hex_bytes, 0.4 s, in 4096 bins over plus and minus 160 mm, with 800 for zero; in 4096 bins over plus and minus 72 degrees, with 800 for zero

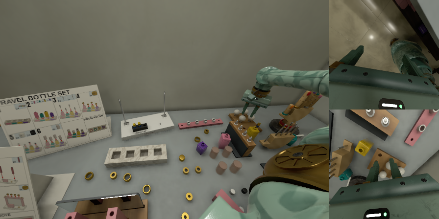R 458 416 497, 0 100 0, -74 0 67, 30. L -435 500 -159, 0 100 1, 82 -1 57, 110. Base. Head -35 38. Camera 548, 0 62 79, 100 0 0

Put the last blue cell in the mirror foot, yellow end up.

55152B97C80380473CBA3800800800800800800000800800800800800
